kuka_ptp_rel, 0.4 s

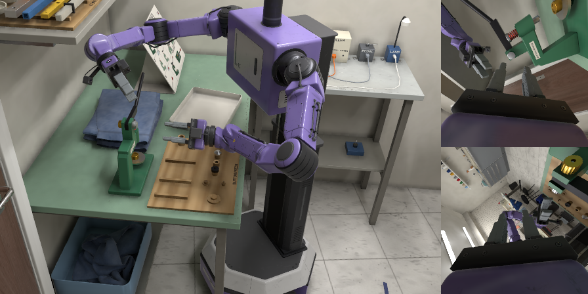R joints 75 35 111 81 112 82 22, 533 -1 326, -23 89 -40, -28 -45 -85, 34. L joints 62 57 69 135 -77 71 -39, 435 57 198, 86 -50 3, 35 55 -76, 36. Torso joints 796. Base. Camera 816 1255 1027, -35 -74 -58, -91 41 3

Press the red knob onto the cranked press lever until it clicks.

R: PTP_REL {A1 -3.70, A2 3.70, A3 3.33, A4 8.76, A5 3.19, A6 -6.15, A7 1.81}
L: PTP_REL {A1 0.02, A2 0.02, A3 0.00, A4 -0.05, A5 0.02, A6 -0.07, A7 0.11}
